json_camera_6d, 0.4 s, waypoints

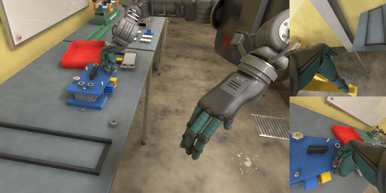R -154 -120 958, -5 83 56, -64 -46 62, 23, tips 15 27 124, 24 65 125, 6 65 125, -10 40 65. L 129 76 443, -5 83 56, 85 -26 46, 96, tips 15 12 123, 21 -106 124, 4 -106 125, -12 -107 122. Base. Camera 533, 5 -83 -56
{"right": {"position": [-0.154, -0.120, 0.958], "rotation": [-0.768, 0.331, -0.548, -0.639, -0.458, 0.618], "gripper": 0.023, "thumb": [0.015, 0.027, 0.124], "index": [0.024, 0.065, 0.125], "middle": [0.006, 0.065, 0.125], "ring": [-0.010, 0.040, 0.065]}, "left": {"position": [0.129, 0.076, 0.443], "rotation": [-0.529, -0.499, 0.686, 0.847, -0.259, 0.464], "gripper": 0.096, "thumb": [0.015, 0.012, 0.123], "index": [0.021, -0.106, 0.124], "middle": [0.004, -0.106, 0.125], "ring": [-0.012, -0.107, 0.122]}, "base": [0.000, 0.000, 0.000]}

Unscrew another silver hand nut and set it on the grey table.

{"right": {"position": [-0.154, -0.119, 0.958], "rotation": [-0.427, 0.493, -0.758, -0.903, -0.268, 0.334], "gripper": 0.007, "thumb": [0.016, 0.040, 0.121], "index": [0.022, 0.057, 0.123], "middle": [0.006, 0.059, 0.123], "ring": [-0.010, 0.040, 0.060]}, "left": {"position": [0.129, 0.076, 0.443], "rotation": [-0.529, -0.499, 0.686, 0.847, -0.259, 0.464], "gripper": 0.096, "thumb": [0.015, 0.012, 0.123], "index": [0.021, -0.106, 0.124], "middle": [0.004, -0.106, 0.125], "ring": [-0.012, -0.107, 0.122]}, "base": [0.000, 0.000, 0.000]}
